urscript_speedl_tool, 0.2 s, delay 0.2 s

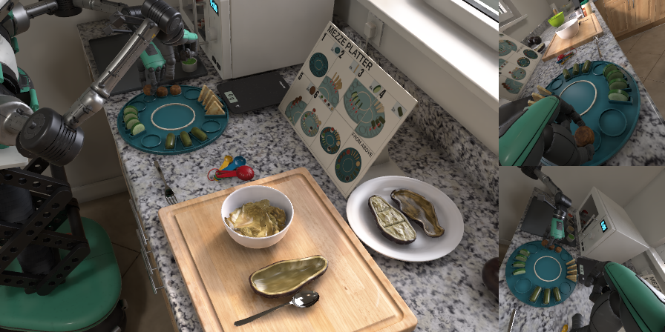R -178 683 1087, 0 100 0, 12 0 99, 29, tips 16 16 107, 16 78 108, 6 43 75, -10 41 66, -21 39 59. L -313 925 1371, -13 98 -12, -66 0 75, 18, tips 15 -24 124, 15 -68 125, 7 -45 63, -10 -43 56, -22 -42 51. Base. Camera 973, 0 67 74, 100 0 0

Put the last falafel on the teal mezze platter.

speedl(in_tool([0.000, 0.000, 0.000, 0.00, 0.00, 0.00]), a=5) # right
rq_move(178) # right
set_thumb([0.000, 0.000, 0.000]) # right
set_index([0.000, 0.000, 0.000]) # right
set_middle([0.000, 0.000, 0.000]) # right
set_ring([0.000, 0.000, 0.000]) # right
set_little([0.000, 0.000, 0.000]) # right
speedl(in_tool([-0.003, -0.003, 0.052, 0.00, 0.00, 0.00]), a=5) # left
rq_move(247) # left
set_thumb([0.000, 0.000, 0.000]) # left
set_index([0.000, 0.000, 0.000]) # left
set_middle([0.000, 0.000, 0.000]) # left
set_ring([0.000, 0.000, 0.000]) # left
set_little([0.000, 0.000, 0.000]) # left
set_base([0.000, 0.000, 0.00])
